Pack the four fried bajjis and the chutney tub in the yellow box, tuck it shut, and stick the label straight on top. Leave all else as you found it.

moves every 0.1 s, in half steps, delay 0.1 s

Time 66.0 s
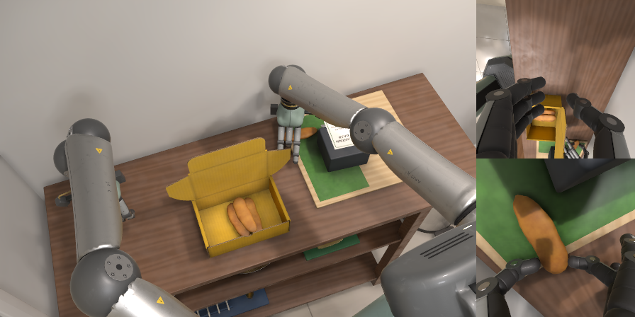C559 R521800448500599488492488401035t500471629i523592637m500524631r477588640e562710391 L417745368508600504466499594031t500525645i523477646m500477646r477477646e446665297

R512472495502490500500t500493503i500506495m500509501r500509494
R520470498500478502500t500495502i500508494r500511492
R528482501500464502500t500498501i500507494r500510492
R532492503502460500500i500505496r500507494
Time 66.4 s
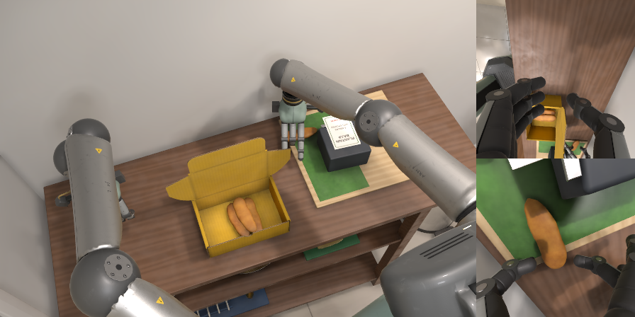C559 R524795449500599489504489401049t500465631i523598633m500532632r477596634e564706393 L417745368508600504466499594031t500525645i523477646m500477646r477477646e446665297

R528496501502464500500
R520498498500476502500i500502498r500503498
Ri500501499
R506498495500498500500
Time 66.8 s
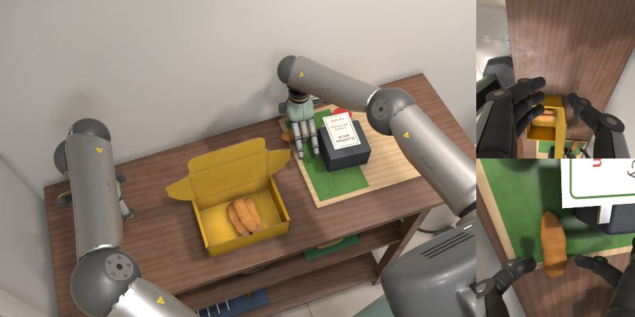C559 R528795450502599489526489404050t500465630i523602630m500533632r477602629e570701397 L417745368508600503466499594031t500525645i523477646m500477646r477477646e446665297

R504498496
hold
hold
R505512493
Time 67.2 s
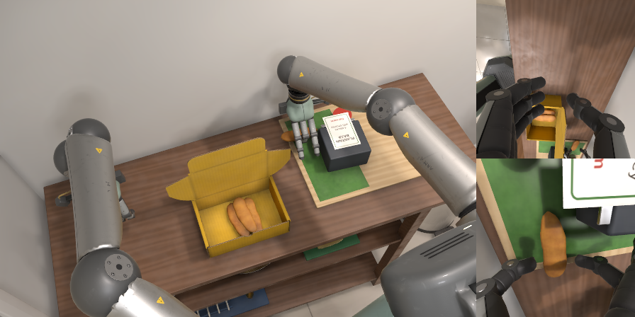C559 R528795450503599490527489404049t500465630i523602629m500533632r477603629e570701397 L417745368508600503466499594031t500525645i523477646m500477646r477477646e446665297

R507526493498500498500
R508530495
R502524496
R504512496
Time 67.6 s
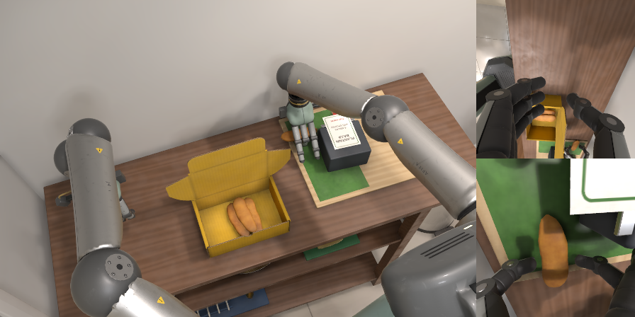C559 R528800450504599488527488404050t500465630i523602629m500533632r477603629e568705395 L417745368508600503466499594031t500525645i523477646m500477646r477477646e446665297

hold
hold
hold
Rt500501500m500498499
Rt500504500m500495499
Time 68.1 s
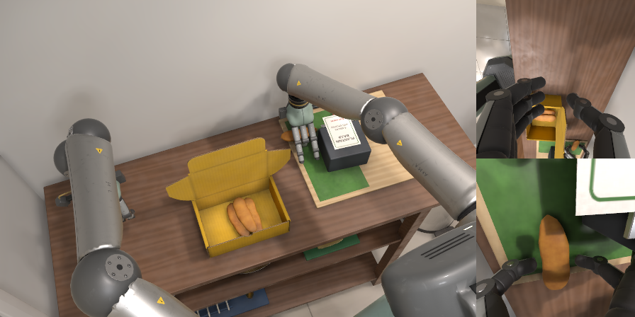C559 R528801450503599489526489404049t500466629i523602629m500533632r477603629e567706395 L417745368508600504466499594031t500525645i523477646m500477646r477477646e446665298

hold
hold
Rt500504500m500495500
Rt500506500m500495500
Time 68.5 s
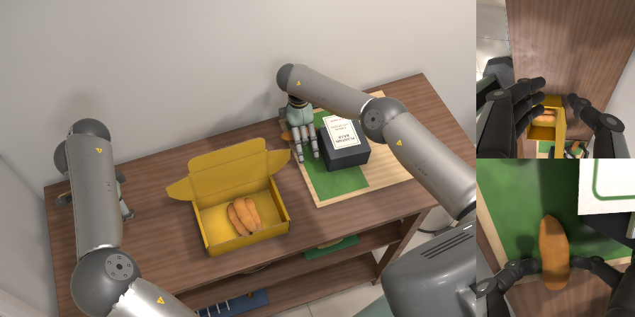C559 R528801450503599489526489404041t500469629i523602629m500528631r477603629e567706395 L417745368508600503466499594031t500525645i523477646m500477646r477477646e446665298

Rt500506500m500495500
Rm500495499
Rt500499500i500500501m500497498
Rt500501499i500497503m500494497r500498502
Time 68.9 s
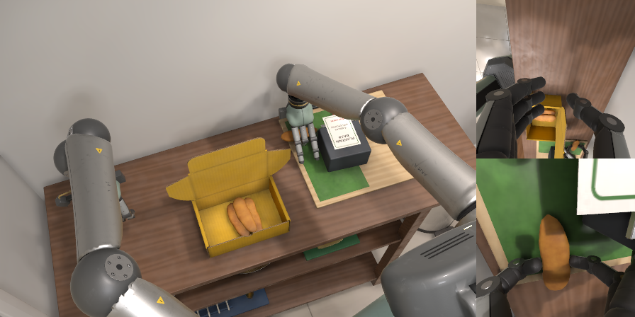C559 R528801450503599489527488404034t500473629i523602629m500525631r477603629e567706395 L417745368508600504466499594031t500525645i523477646m500477646r477477646e446665297

Rt500503498i500494505m500491496r500494505
Ri500492507m500492497r500493506
Rt500505499i500493506m500492498r500493505
Ri500495504r500494505
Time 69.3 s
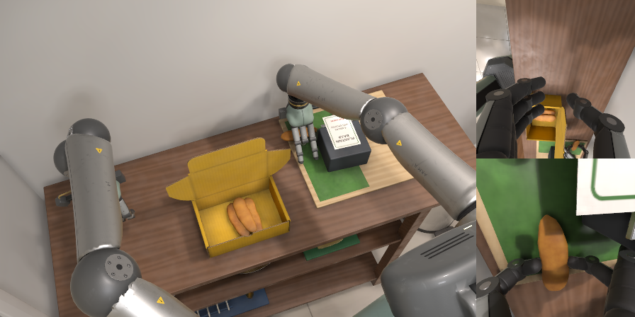C559 R528801450503599489527488404032t500473628i523594636m500522630r477597634e567706395 L417745368508600504466499594031t500525645i523477646m500477646r477477646e446665297

Rt500506499i500496503r500493505
Ri500497502m500492497r500493504
hold
Ri500499501r500495503
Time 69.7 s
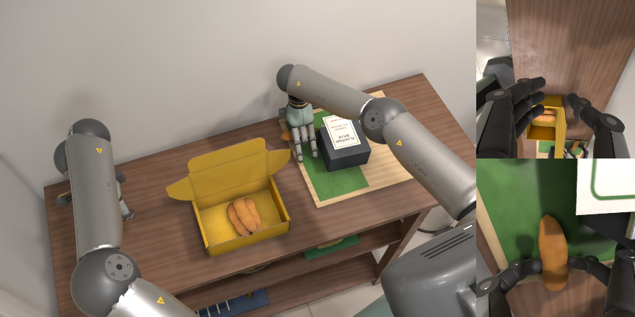C559 R528801450503599489527488404031t500474629i523590640m500522630r477588640e567706395 L417745368508600504466499594031t500525645i523477646m500477646r477477646e446665297

R505494493i500499501r500493504
R505486493
R504474496502500502500
R504464496504500502500
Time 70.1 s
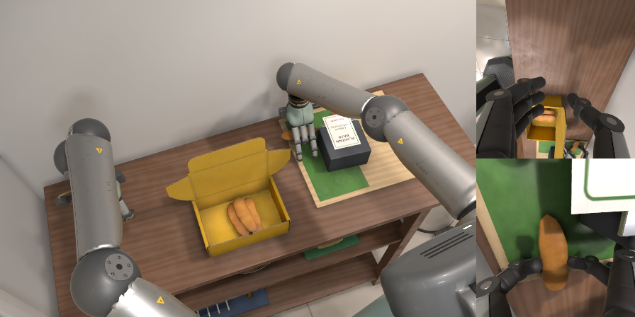C559 R528799449503599489527488404030t500474629i523588640m500522630r477582644e568705395 L417745368508600503466499594031t500525645i523477646m500477646r477477646e446665297

R505442493506500501500
R505418493508500503500t500506498r500498501
R505392493510500505500
R509384487510506503500
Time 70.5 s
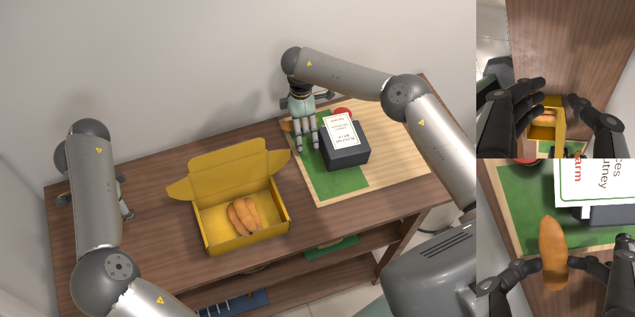C559 R528785449501600495527494404030t500474629i523588641m500522630r477580644e576694399 L417745368508600503466499594031t500525645i523477646m500477646r477477646e446665297

R524412458508532501500e571434512
R540450426504560500500e596456516
R548480409502574500500e596476514
R552494403500580500500e587492510
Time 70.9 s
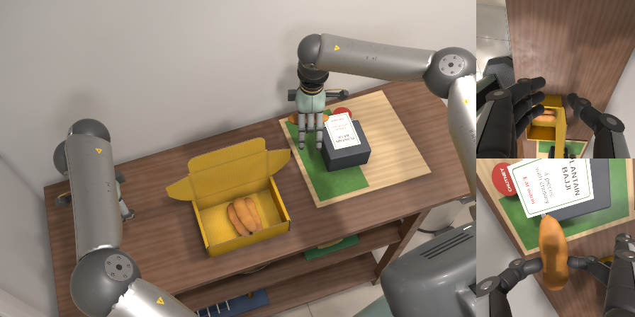C559 R534769439500600501497501400030t500474629i523588641m500522630r477579645e595679403 L417745368508600503466499594031t500525645i523477646m500477646r477477646e446665297

R555502397498586500500e579508509
R555500393498592500500e573514506
R544500390496590500500e556514503
R528504389498586502500e530498497
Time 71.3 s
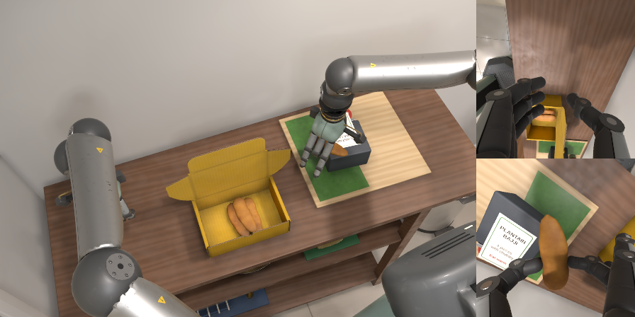C559 R545769417500600501437501423030t500474629i523588641m500522630r477579645e614679404 L417745368508600503466499594031t500525645i523477646m500477646r477477646e446665298

R497508396498576500500e488480495
R444512409498558500500e425462491
R399516429498538500500e380468487
R375518447500518500500e364492484
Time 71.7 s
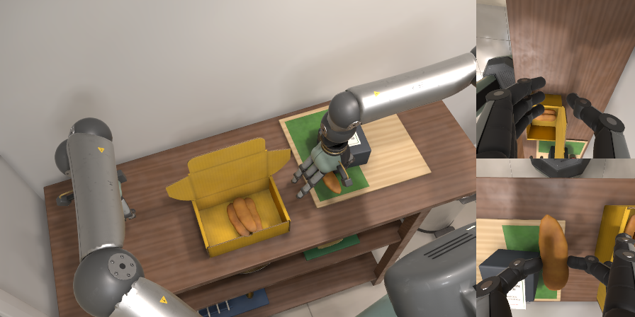C559 R540771396499600502407500462030t500474629i523588641m500522630r477579645e612675403 L418744368508600503466499594031t500525645i523477646m500477646r477477646e446665298

R370518459e365512478
R370518465502500502500e367520468
R379516469e380522461
R391514472e394522457
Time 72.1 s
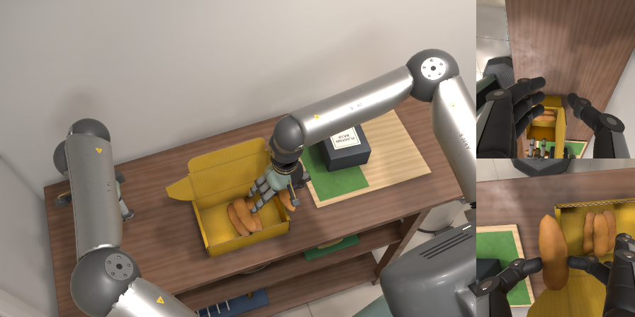C559 R511776388500600503406501467030t500474629i523588641m500522630r477579645e583675398 L417745368508600503466499594031t500525645i523477646m500477646r477477646e446665298

R411510476e416520459
R434508484
R461506489502500502500
R486500495
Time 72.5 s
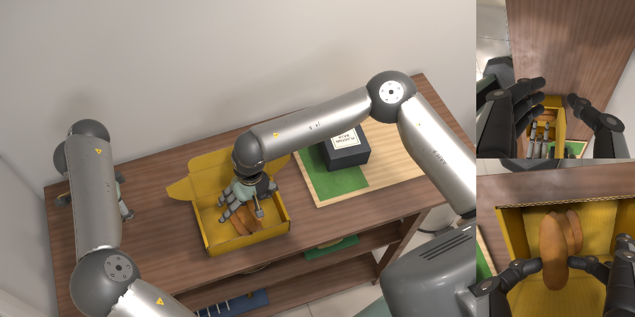C559 R493779384500600503406501467030t500474629i523588641m500522630r477579645e564679389 L417745367508600504466499594031t500525645i523477646m500477646r477477646e446665298

hold
R504498500500500502500
hold
R502508500
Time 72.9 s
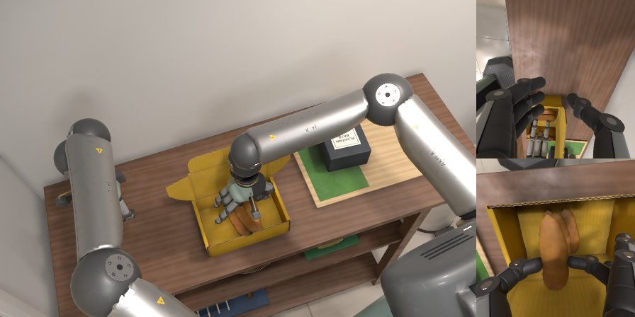C559 R492779383499600504406500467030t500474629i523588641m500522630r477579645e562679388 L417745368508600504466499594031t500525645i523477646m500477646r477477646e446665298

R502530502
R502550504
R502560504
R500556502500500502500t500506497m500492498
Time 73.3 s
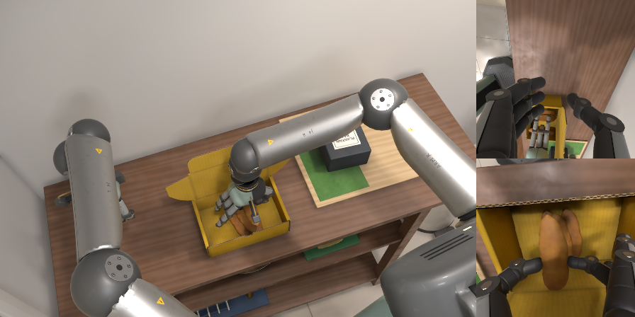C559 R491786384499600503406500467030t500474629i523588641m500522630r477579645e561683389 L417745368508600504466499594031t500525645i523477646m500477646r477477646e446665298

R502544500
R502528500
R502510500
hold
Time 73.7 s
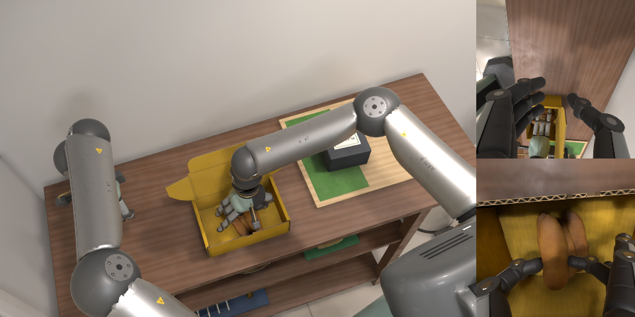C559 R491795384498600503406500467030t500475628i523588641m500523631r477579645e560690389 L417745368508600504466499594031t500525645i523477646m500477646r477477646e446665298

R504498500
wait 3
R500498502
hold
hold
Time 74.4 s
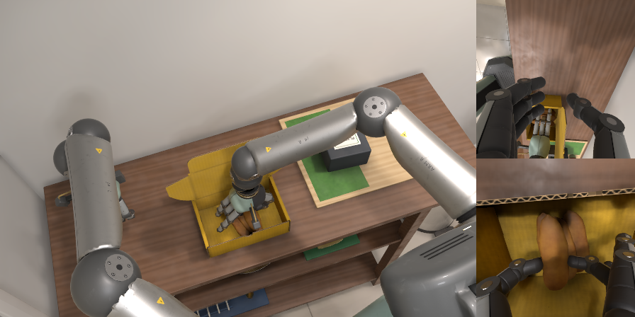C559 R491795384498600504406499467030t500475628i523588641m500523631r477579645e560690389 L417745368508600504466499594031t500525645i523477646m500477646r477477646e446665298

hold
R502496500t500503499m500495499
Rt500501500m500499500
R502494500t500499500m500501500
Rt500499500
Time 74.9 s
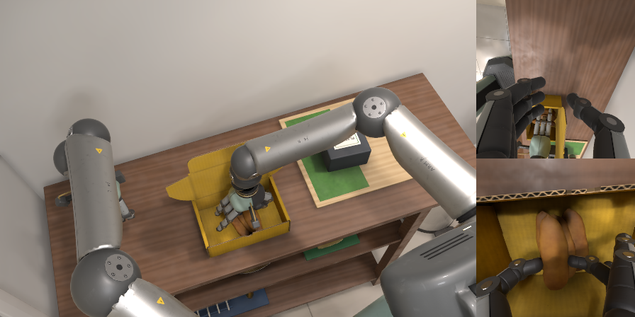C559 R491795385498600503406499467031t500474629i523588641m500523632r477579645e559690389 L417745368508600504466499594031t500525645i523477646m500477646r477477646e446665298

R504494500t500498499m500500499
R504492500t500497500i500504497m500503499r500507496
R504474498t500494500i500507495m500506499r500513492e500480496
R502452498t500492503i500510492m500509501r500517489
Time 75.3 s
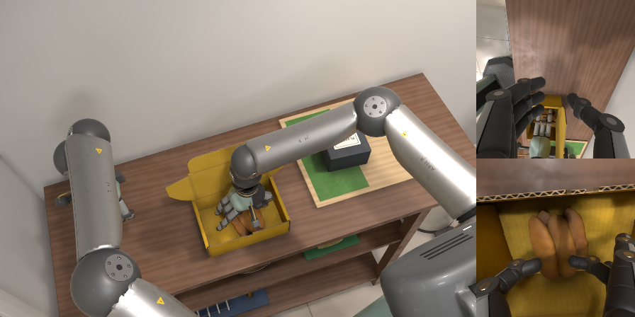C559 R491794385498600504406499466034t500473628i523589640m500524631r477580644e560690389 L417745368508600504466499594031t500525645i523477646m500477646r477477646e446665298

R502426500t500494502r500515490
R504410500i500508494m500504501r500510492
R504416500i500506495r500507495
R504442498
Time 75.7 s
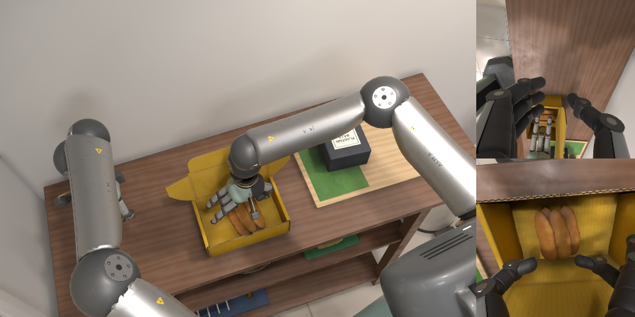C559 R491780385498600504406499467048t500466630i523598633m500533632r477598633e562680388 L417745368508600504466499594031t500525645i523477646m500477646r477477646e446665298

R502470500r500503498
R502490500i500501499r500501499
hold
hold
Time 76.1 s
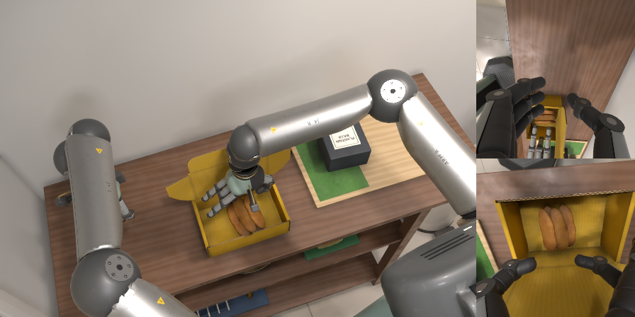C559 R491772385498600504406499467049t500466630i523602630m500533632r477603629e563676388 L417745368508600504466499594031t500525645i523477646m500477646r477477646e446665298

Rr500502498
Rt500495505i500496503m500505505r500499500
Rt500483513i500488509m500518512r500490507
Rt500469515i500478514m500527514r500481512
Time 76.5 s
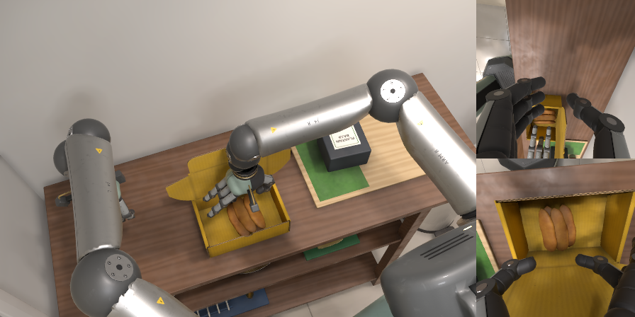C559 R491772385498600504406500467055t500463633i523600631m500536635r477598633e563676388 L417745368508600504466499594031t500525645i523477646m500477646r477477646e446665298

Rt500469511i500476514m500530510r500483510
Rt500475503
Rt500486499r500498500
Rt500493499m500507499
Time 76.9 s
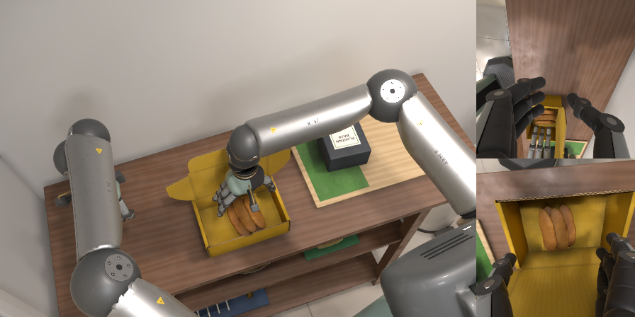C559 R491772385498600504406500467122t500429646i523576646m500569648r477575648e563676388 L417745368508600504466499594031t500525645i523477646m500477646r477477646e446665298

Rt500497499r500504497
R506498499t500501499i500497500m500500499r500499498
R524496504t500506500i500494500m500494500r500496498
R549494510498502500500t500509500i500492500m500491500r500492498e538490523
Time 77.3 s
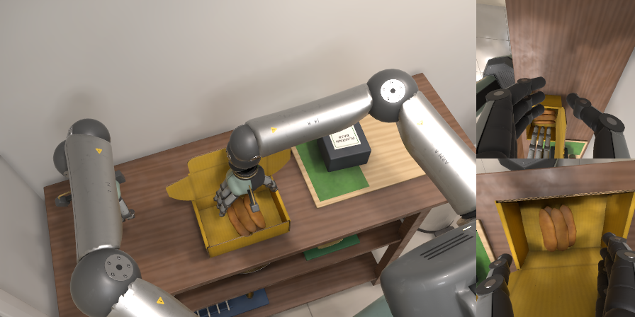C559 R491772385498600504406500466126t500426645i523573647m500572647r477572649e563676388 L417745368508600504466499594031t500525645i523477646m500477646r477477646e446665298

R580496519498504500500t500510500i500490500m500490500r500492498e566488536
R606498523498504500500t500510500i500490500m500489500r500492499e588492544
R627498527498506498500t500508500i500489500m500489500r500491500e609496546
R637498530498506498500t500506500i500489500m500489500r500490500e620498541
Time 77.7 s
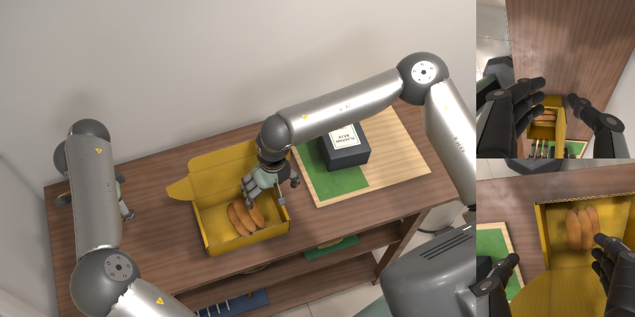C559 R510772389498600502405499469103t500438646i523560647m500559647r477561647e578674395 L417745368508600503466499594031t500525645i523477646m500477646r477477646e446665298

R639500530498506498500t500505500i500489500m500489500r500489500e627500533
R637500532498506498500t500506500i500489500m500490500r500489500e626502521
R631500550498508498500t500507499i500495500m500496500r500490500e623506511
R619502572498510498500t500508499i500495500m500496500r500496500e613514504
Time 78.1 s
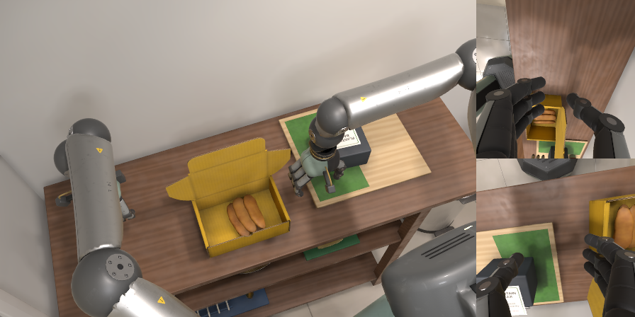C559 R540772396499600501404499474084t500444646i523548647m500546647r477549647e606673402 L417745368508600503466499594031t500525645i523477646m500477646r477477646e446665298

R591502598498512498500t500509499r500497500e580514499
R563504619498514498500t500499500i500498500m500498500e540512498
R538502633500516498500t500503501i500496500m500496500r500495500
R524502636500516498500t500501500i500499500m500500499r500499500
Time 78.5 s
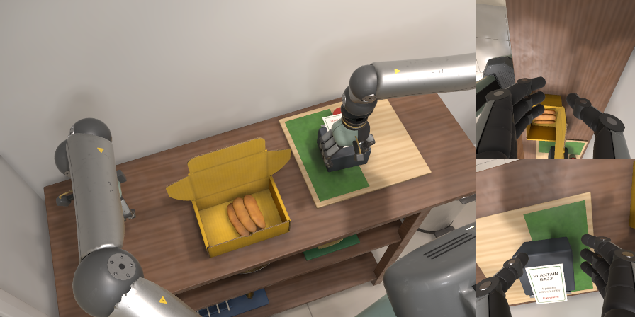C559 R557772419499600499401499483077t500450645i523545647m500544647r477545647e625676402 L417745368508600503466499594031t500525645i523477646m500477646r477477646e446665298

R516502637502516498500t500505500
R516504635502516500500i500499500m500499500r500499500
R515502623502514500500t500501500i500501500m500501500r500501500
R513502605502512500500t500501500i500500499m500500501r500500499e424514505
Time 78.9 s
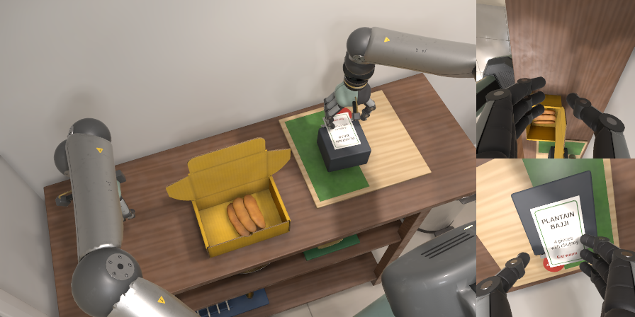C559 R562773449500600499400500495072t500453645i523543647m500543646r477543647e619679404 L417745368508600503466499594031t500525645i523477646m500477646r477477646e446665298

R509500576502508500500t500501500i500501500m500501500r500501500e430516502
R505498552502506500500
R502500524502504500500
R501498506
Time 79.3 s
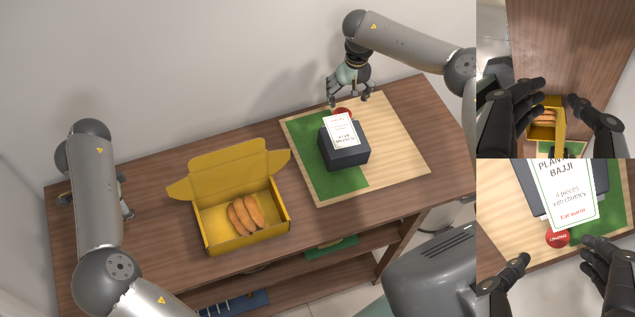C559 R563774465500600499400500501072t500453645i523544647m500544647r477544647e606682405 L417745368508600503466499594031t500525645i523477646m500477646r477477646e446665297

hold
hold
hold
hold
R499498494
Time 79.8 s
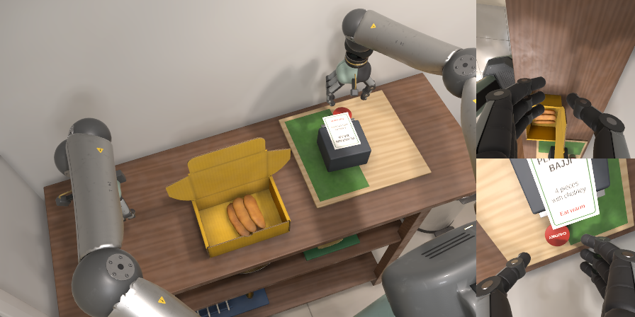C559 R563774465500600499400500501072t500454645i523544647m500544647r477544647e605683405 L417745368508600503466499594031t500525645i523477646m500477646r477477646e446665298

R497498494
hold
hold
R502500496
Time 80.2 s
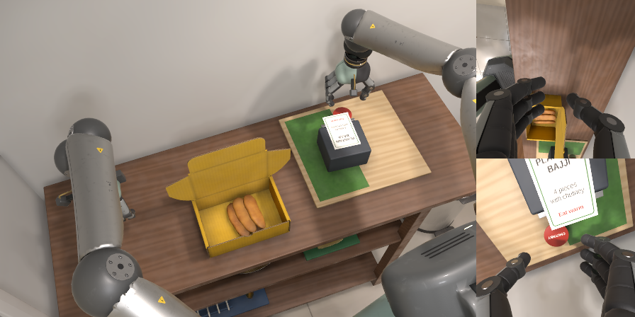C559 R563774465500600500400500501072t500454645i523544647m500544647r477544647e605683405 L417745368508600503466499594031t500525645i523477646m500477646r477477646e446665298

hold
R502508496
R502524496
R502546496
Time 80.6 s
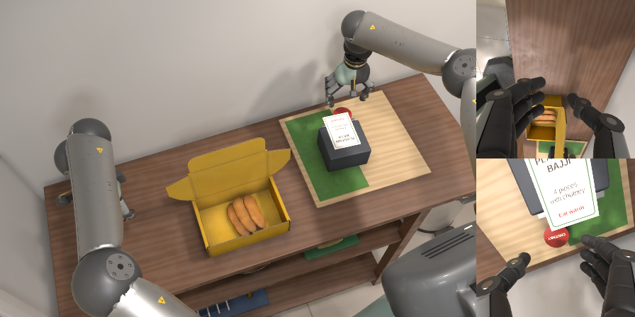C559 R563775465500600499400500501072t500454645i523544647m500544647r477544647e605683405 L417745368508600503466499594031t500525645i523477646m500477646r477477646e446665298

R500564496502500500500
R500570496
R502562496
R502546496
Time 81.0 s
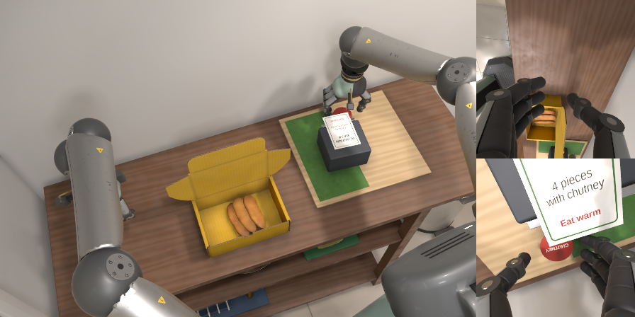C559 R563789465500600500400500501072t500454645i523544647m500544647r477544647e605690406 L417745368508600503466499594031t500525645i523477646m500477646r477477646e446665298

R500534496
R500522498
R502510498
hold
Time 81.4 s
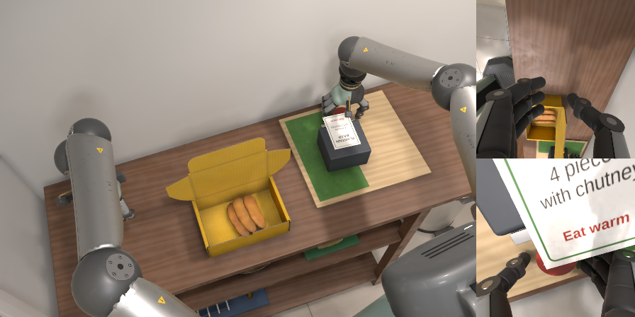C559 R563796465500600500400500501072t500454645i523544647m500544647r477544647e604695407 L417745368508600503466499594031t500525645i523477646m500477646r477477646e446665297

hold
hold
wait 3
R502496498
hold
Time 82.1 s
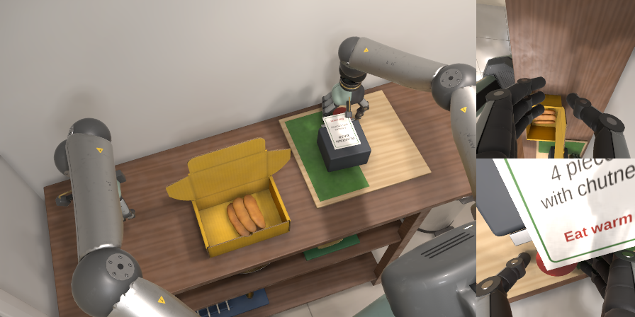C559 R563796465500600500400500501072t500454645i523544647m500544647r477544647e604696407 L417745368508600503466499594031t500525645i523477646m500477646r477477646e446665298

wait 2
Rt500503500i500497500m500496500r500497500
Rt500506500i500493500m500493500r500493500
Rt500510500i500490500m500490500r500490500
Rt500511500i500488500m500489500r500489500
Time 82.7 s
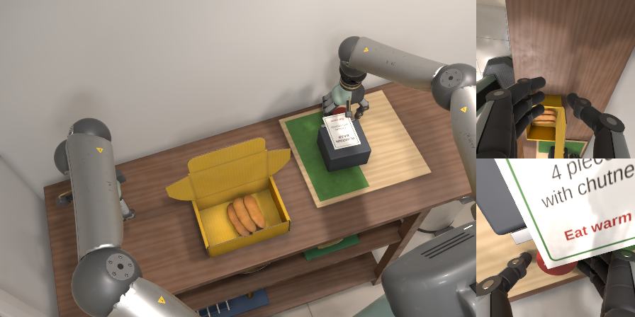C559 R563796465500600500400500501065t500457645i523540647m500539647r477540647e604696407 L417745368508600503466499594031t500525645i523477646m500477646r477477646e446665298

Rt500512500i500489500m500494500r500489500
Rt500505500i500495500m500495500r500495500
Rt500501500i500499500m500499500r500499500
Rt500502499i500500499m500497499r500500499
